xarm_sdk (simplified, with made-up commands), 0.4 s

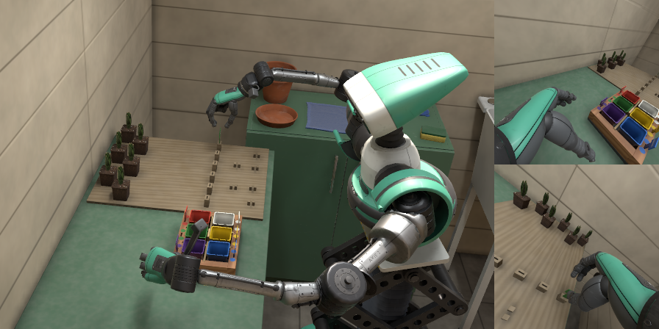R 474 -445 985, 10 -2 -100, 98 -19 10, 26, tips 15 26 124, 24 67 125, 6 67 125, -10 40 66, -22 39 59. L 622 251 983, -34 -61 -72, -87 49 0, 96, tips 15 12 123, 21 -106 124, 4 -106 125, -13 -107 122, -28 -104 102. Base. Camera 632 1388 1964, -12 -84 -52, -99 9 7
right.set_servo_cartesian([474.0, -444.9, 984.7, 174.3, -0.1, 79.2])
right.set_gripper_position(227)
right.move_thumb(14.6, 26.4, 124.2)
right.move_index(23.9, 66.8, 125.1)
right.move_middle(6.4, 67.3, 125.3)
right.move_ring(-9.8, 40.3, 65.8)
right.move_little(-21.5, 39.4, 59.4)
left.set_servo_cartesian([621.6, 251.0, 982.6, -179.7, -44.0, -119.6])
left.set_gripper_position(850)
left.move_thumb(15.1, 12.0, 123.1)
left.move_index(21.1, -105.7, 124.2)
left.move_middle(4.0, -106.2, 125.3)
left.move_ring(-12.5, -106.9, 121.5)
left.move_little(-28.1, -104.4, 102.2)
base.move(0.0, 0.0, 0.0)

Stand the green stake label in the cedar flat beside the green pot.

right.set_servo_cartesian([475.6, -474.5, 969.2, 174.3, -0.1, 78.2])
right.set_gripper_position(222)
right.move_index(23.8, 66.7, 125.1)
right.move_middle(6.3, 67.0, 125.3)
right.move_ring(-9.8, 40.2, 65.9)
right.move_little(-21.5, 38.7, 59.6)
left.set_servo_cartesian([621.4, 251.3, 983.0, -179.7, -44.0, -119.6])
base.move(0.1, -0.2, 0.0)
